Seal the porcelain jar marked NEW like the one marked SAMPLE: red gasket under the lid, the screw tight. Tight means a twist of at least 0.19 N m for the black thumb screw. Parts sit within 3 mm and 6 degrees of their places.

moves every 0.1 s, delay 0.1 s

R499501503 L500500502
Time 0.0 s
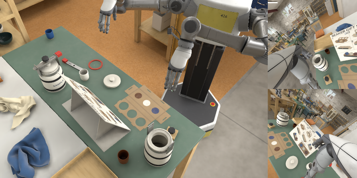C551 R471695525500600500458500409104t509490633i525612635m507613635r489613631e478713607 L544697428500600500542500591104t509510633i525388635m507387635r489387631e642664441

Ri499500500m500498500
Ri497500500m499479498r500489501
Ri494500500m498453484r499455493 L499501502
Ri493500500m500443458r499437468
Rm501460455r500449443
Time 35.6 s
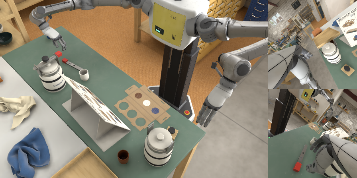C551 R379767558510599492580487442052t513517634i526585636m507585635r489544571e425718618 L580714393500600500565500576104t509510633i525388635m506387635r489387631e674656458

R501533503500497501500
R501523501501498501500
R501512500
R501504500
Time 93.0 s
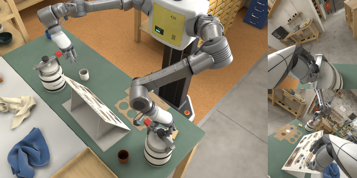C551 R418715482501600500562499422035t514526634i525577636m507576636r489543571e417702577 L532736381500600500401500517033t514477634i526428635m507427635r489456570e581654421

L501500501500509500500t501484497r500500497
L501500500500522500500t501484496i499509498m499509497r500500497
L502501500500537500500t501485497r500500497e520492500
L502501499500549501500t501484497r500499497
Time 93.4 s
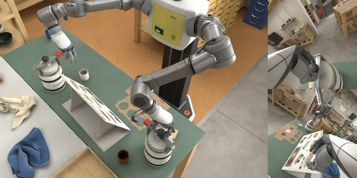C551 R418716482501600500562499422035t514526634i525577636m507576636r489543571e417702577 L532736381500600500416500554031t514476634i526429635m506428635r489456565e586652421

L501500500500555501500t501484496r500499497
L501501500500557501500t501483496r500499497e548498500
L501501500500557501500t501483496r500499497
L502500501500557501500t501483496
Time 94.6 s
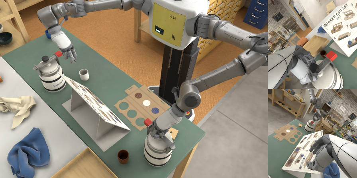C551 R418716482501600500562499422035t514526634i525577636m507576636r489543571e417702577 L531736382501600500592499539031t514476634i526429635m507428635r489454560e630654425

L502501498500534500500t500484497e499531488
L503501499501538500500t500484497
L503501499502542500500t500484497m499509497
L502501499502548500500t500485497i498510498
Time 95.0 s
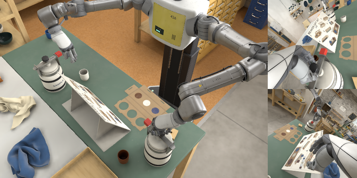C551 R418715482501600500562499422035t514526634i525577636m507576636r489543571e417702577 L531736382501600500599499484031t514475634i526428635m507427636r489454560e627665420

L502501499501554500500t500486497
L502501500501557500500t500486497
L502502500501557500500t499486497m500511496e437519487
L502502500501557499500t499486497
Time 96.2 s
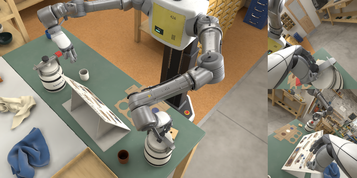C551 R418716482501600500562499422035t514526634i525577636m507576636r489543571e417702577 L532736381500600501415500447032t514476634i526429635m506428635r489454560e579670417

Lt500499500i500499500m500499500
L501501500500489500500t500500501i500499500
L500501500500472500500t500501500i500499500m500499500
L500501501500458500500i500499500m500499500e492506500
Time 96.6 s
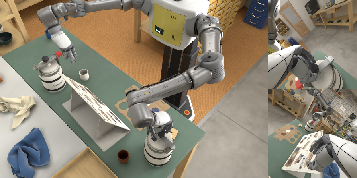C551 R418715482501600500562499422035t514526634i525577636m507576636r489543571e417702577 L532736381500600500430500429036t514477634i527426635m506424636r489454560e578671417

L500501501500448500500t500502500i500497500m500499500
L501500501500444500500t499505500i499492500m500493499r500501503e512502497
L502501501501443501500t499504500i499492500m500493499r500501506
L502500501500443501500t500501500m500495500r500501506e538491497
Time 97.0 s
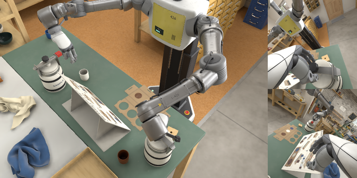C551 R418716482501600500562499422035t514526634i525577636m507576636r489543571e417702577 L531737381501600500493500400046t513481634i526419635m506418635r489455563e585671416

L503500501500443501500i500499500m500499500r500501506e550492498
L502499501500443502500i500501500m500501500r500501505e559498499
L502499501500443502500r500501504
L501498501500443502500
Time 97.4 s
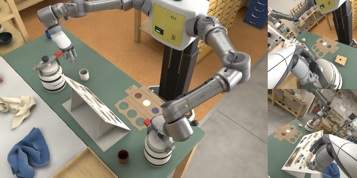C551 R419715482501600500562499422035t514526634i525577636m507576636r489543571e417702577 L532737381502600500577498436046t513480634i526418635m506418635r489456571e609667416

L501499502500444502500e547478515
L501500502499448502500
L501500502499453501500e522471516
L500500503499459501500
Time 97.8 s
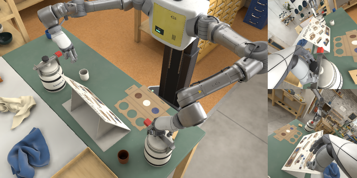C551 R419715482501600500562499422035t514526634i525577636m507576636r489543571e417702577 L532737381502600501600498496046t513480634i526418635m506418635r489456571e625656422

L499499503499466502500
L500500503499472502500
L501500503499474501500
L501501503500474500500e500496503
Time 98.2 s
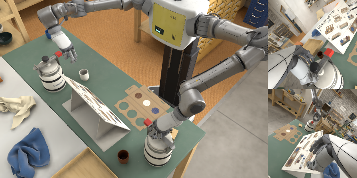C551 R418716482501600500562499422035t514526634i525577636m507576636r489543571e417702577 L532736381501600501591499541046t513480634i526418635m506418635r489456571e624645427

L500502504500468500500e512521494
L501502502499460500500e511530489
L501500500498453501500
L500500501499448501500
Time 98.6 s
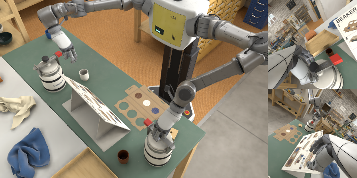C551 R419715481500600500562500422035t514526634i525577636m507576636r489543571e417702577 L532737381501600501555499584046t513480634i526418635m506418635r489456571e627653424

L499500502499445500500
L499501502500444499500e446490493
L499501502500444499500
L500501502500444498500
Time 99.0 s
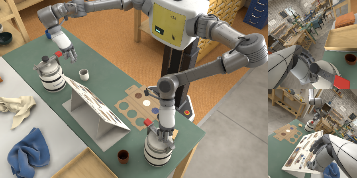C551 R418716482501600500562499422035t514526634i525577636m507576636r489543571e417703577 L531736381498600500466499594046t513480634i526418635m506418635r489456571e609651421

L501501502500443498500e438496500
L501501502501444498500
L500500503501448498500t500497500i500503500m500503500
L500501503501456498500t501495500i500505500m500505500
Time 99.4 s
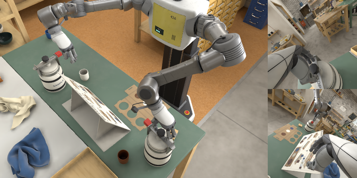C551 R418716482501600500562499422035t514526634i525577636m507576636r489543571e417702577 L532736381499600500413499549045t514480634i526419635m506418635r489456571e588651421

L501500503501468498500i500505500
L501501503501480499500t501496500i500505500m500505500
L501501502501490500500t500501500i500505500m500505500e486502502
L502500501501496500500i500505500m500505500
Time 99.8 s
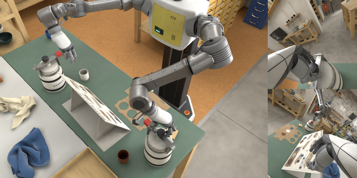C551 R418715482501600500562499422035t514526634i525577636m507576636r489543571e417703577 L532737381500600500402500518035t514476634i526425635m506425635r489456571e580653422

Lt500497500i500501500m501500500
Lt501490498i499503499m500503498r500500498
Lt501483496i499506498m500506497r500500497
L501501501t501483496i499508498m500508497r500500497
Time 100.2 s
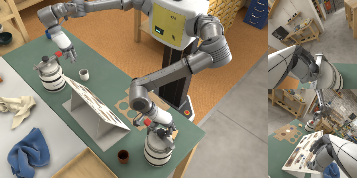C551 R418716482501600500562499422035t514526634i525577636m507576636r489543571e417703577 L531736381500600501401500517032t514475634i526427635m507426635r489456569e580653422

L502501501500502500500t501483497i499509498m500509498r500500497
L502500501500513500500t501484497r500500497
L502500500500526500500t501484497r500500497
L502501500499541500500t501483496r500499497
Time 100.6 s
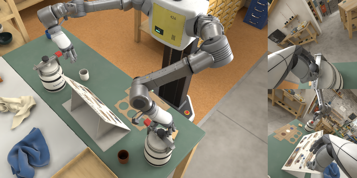C551 R418716482501600500562499422035t514526634i525577636m507576636r489543571e417703577 L531736381500600501407500535032t514475634i526428635m507426635r489456565e583652422

L502501500499551500500t501483496r500499497e536492499
L502501500500556501500t501483496m500507497r500499497
L502501500501557501500t501482496i499507498r500499497
L502501500500557500500t501482496e553503501
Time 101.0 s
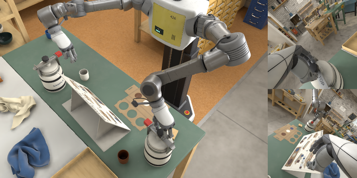C551 R418715482501600500562499422035t514526634i525577636m507576636r489543571e417703577 L531736381501600501469500595032t514475634i526428635m507427635r489455561e602650421

L502501501500558501500t501482496r500499499
L502501501500558501500t501482496e553509506
L503501500500557501500t501483496
L503501500500554501500t501483496e535505508
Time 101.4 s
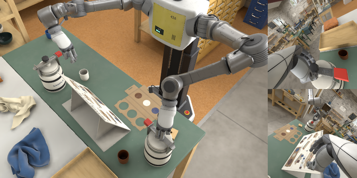C551 R418715482501600500562499422035t514526634i525577636m507576636r489543571e417703577 L531736382502600500542499591032t514475634i526428635m507426635r489454560e623653423

L503501500501550502500t501483496
L503501500501544501500t501483496
L502501499500538501500t500484496
L502501498500533501500t500484496i498509498e496501498
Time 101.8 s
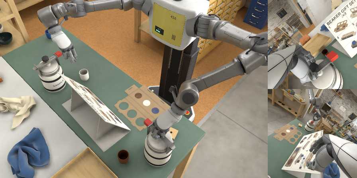C551 R418715482501600500562499422035t514526634i525577636m507576636r489543571e417703577 L531737382502600499589499545032t514474634i526427635m507426635r489454560e629652425

L502501498500531501500t500484496e499517492
L502501499500534500500t500484496e500533487
L502501499501539500500t500484496e494537485
L502501499501542500500t500484496
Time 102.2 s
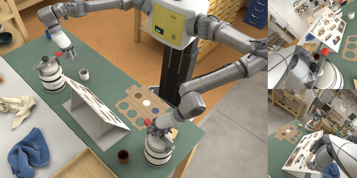C551 R418715482501600500562499422035t514526634i525577636m507576636r489543571e417703577 L532737382501600498599499488032t515474634i526426635m507425635r489454560e629663421

L502501499501548500500t500485496
L502501499501554500500t500485496
L501501499501557500500t500485496m499509497e443522484
L501501500501558499500t500485496
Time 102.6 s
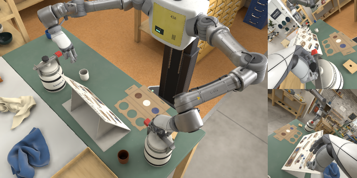C551 R418716482501600500562499422035t514526634i525577636m507576636r489543571e417703577 L532737382499600498569499428031t515473634i526426636m507425635r489454560e614673415

L501501500501558499500t500486496e432515493
L501501500501558498500t499486496e431509499
L501501500500557498500t499486496i499511497
L501501501499557498500t499486496e448502505
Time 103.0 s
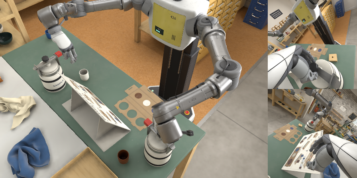C551 R418716482501600500562499422035t514526634i525577636m507576636r489543571e417703577 L532737381498600500492500400031t515473634i526426635m506425635r489454560e590677414

L501501501499557499500t499486497e457486509
L501500500499555499500t499485497i499509498e467479510
L501500500499547498500t499484497m501508498e479486507
L502500500500537498500t499489498i499506499m501506499
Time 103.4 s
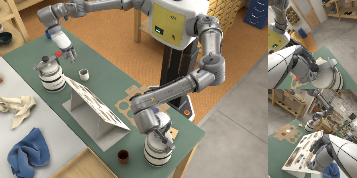C551 R418716482501600500562499422035t514526634i525577636m507576636r489543571e417702577 L532737381499600500424499435031t515474634i526427635m506426635r489454560e579671417

L502501500500522499500t500497499i500502499m500502499
L502501501499505500500t500500499i500499500m499500500
L502501501499485500500m499499500e491501501
L501501501500469500500t500500499i500499500m500499500
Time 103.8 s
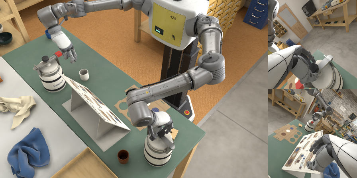C551 R418715482501600500562499422035t514526634i525577636m507576636r489543571e417702577 L532737381500600500422500438035t514476633i526426635m505424635r489454560e579670417

L500501501500456500500t500501500i500498500m500498500
L501501501500447500500t499503501i500496500m500497500e503503499
L502501501500444500500t499504501i499493500m500495500r500501503
L502499501500443501500m501495500r500502506
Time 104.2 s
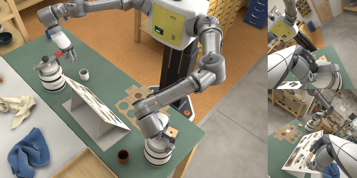C551 R418716482501600500562499422035t514526634i525577636m507576636r489543571e417703577 L532737381501600499487499401043t514479634i526420635m506420635r489455562e583671416

L502500501500443501500m501497500r500503507e540493497
L502499501500443502500r500501506
L501499501500443502500r500500505
L501499501500443502500
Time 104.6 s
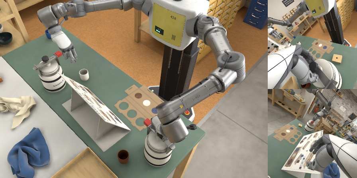C551 R418715482501600500562499422035t514526634i525577636m507576636r489543571e417702577 L532737381502600499557498418046t514480634i525418635m507418635r489456570e604666415

L501499502500444502500
L501499502500445502500e544477516
L501499502499448502500
L500500502499452502500e515465518
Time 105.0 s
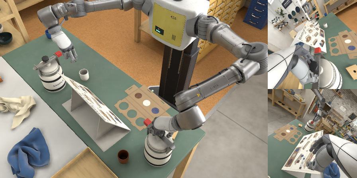C551 R419715482501600500562499422035t514526634i525577636m507576636r489543571e417703577 L532737381502600500599498484046t514480634i525418635m507418635r489456571e622657421

L499500503499462502500
L499499503499473502500
L500500503499480501500
L502500501499482500500e484474510
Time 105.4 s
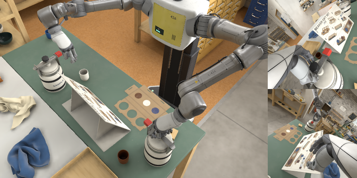C551 R418715482501600500562499422035t514526634i525577636m507576636r489543571e417703577 L532737381501600501595499532046t514480634i525418635m507418635r489456571e620642428

L501500502499483500500e496490504
L500501504499483500500e509507498
L501503504500478501500e518522493
L501502502500466501500e520533489
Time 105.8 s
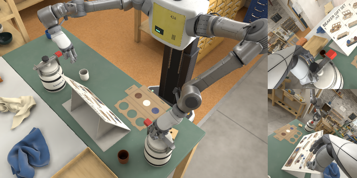C551 R418715482501600500562499422035t514526634i525577636m507576636r489543571e417703577 L532737382501600501584499555046t514480634i525418635m507418635r489456571e624644428

L501500500499455501500e510535486
L500499500498448501500e491526485
L499500501499445501500
L499501502500444500500
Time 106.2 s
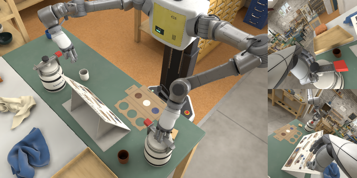C551 R419715482500600500562500422035t514526634i525577636m507576636r489543571e417702577 L532737381499600500516500599046t514480634i525418635m507418635r489456571e622654422

L499500502500443499500e442491493
L499500502500444498500
L500500502500444498500e438494499
L500501503500443498500
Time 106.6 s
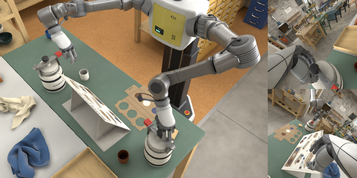C551 R418716482501600500562499422035t514526634i525577636m507576636r489543571e417702577 L532737381499600500437499578046t513480634i525418635m507418635r489456571e600652420

L500501503500445498500t500498500i500501500m500502500e443501503
L500501503501453499500t501495500i500505500m500505500
L500500502501463499500t501495500e465504504
L501501502501475499500t501495500i500505500m500505500
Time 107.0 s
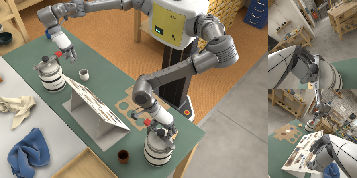C551 R418716482501600500562499422035t514526634i525577636m507576636r489543571e417702577 L532737381500600499403500525038t514477634i525422635m507423635r489456571e583653421

L501500502501486500500t500501500i500505500m500505500
L501500501501494500500i500505500m500505500
L501500501i500505500m500502500
Li500505500m500499500
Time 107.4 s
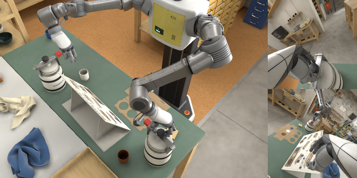C551 R418715482501600500562499422035t514526634i525577636m507576636r489543571e417702577 L532737381500600500401500517036t514478634i526427635m507426636r489456571e580653422

Lt500495499i500501499m500502499
Lt501489498i499503499m500506498r500500498
Lt501489498r500500497
Lt501489498i499506499m500506498r500500497
L500501501t500489498i499507498m500507498r500500497
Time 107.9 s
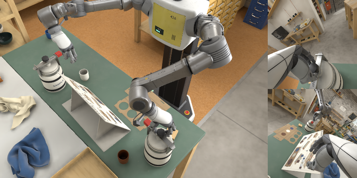C551 R418715482501600500562499422035t514526634i525577636m507576636r489543571e417702577 L532737381500600500401500517033t514476634i525427635m507426635r489456569e580653422

Lt500489498r500500497
Lt500489498r500500497
Lt500488498r500499497
Lt500486497i499508498m500508497r500499497
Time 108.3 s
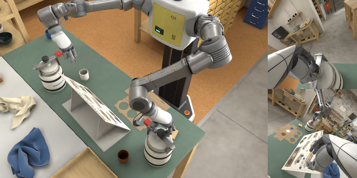C551 R418715482501600500562499422035t514526634i525577636m507576636r489543571e417702577 L532737381500600500401500517032t514476634i525428635m507427635r489456564e580653422

L500500501500508500500t501476494i499512497m499513496r500499497
L501500501500521500500t503467489i498517495m499517493r500499498
L501501500499535500500t503467489r500499498
L502501500499548500500t502469490m500517494r500499499e532492499
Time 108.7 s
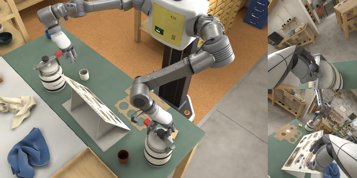C551 R418716482501600500562499422035t514526634i525577636m507576636r489543571e417702577 L531737381501600500410501544030t514474634i526428635m506427635r489454561e585652421

L502501500500555500500t503466488i498518494m500518493
L502501501500557501500t503466488e548497500
L502501500500557501500t502466488
L501501500500557501500t502466488
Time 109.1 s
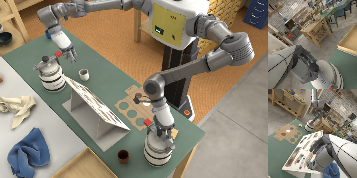C551 R418715482501600500562499422035t514526634i525577636m507576636r489543571e417703577 L531737381501600500472501596030t514474634i527429635m506428635r489454561e605650421

L501501500500557501500t502466488e554509504
L502501501500557501500t502466488
L502501501500554501500t502466488
L502501500501550501500t502466488e526503507
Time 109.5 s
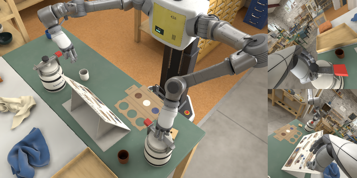C551 R418715482501600500562499422035t514526634i525577636m507576636r489543571e417703577 L531737382502600499552500585030t514475634i527429635m506428635r489454561e626654423

L502501500501546501500t502466488
L502501500501539501500t502466488e500489505
L502501499500533501500t502466488e494493501
L502501498500530501500t502466488e497508495
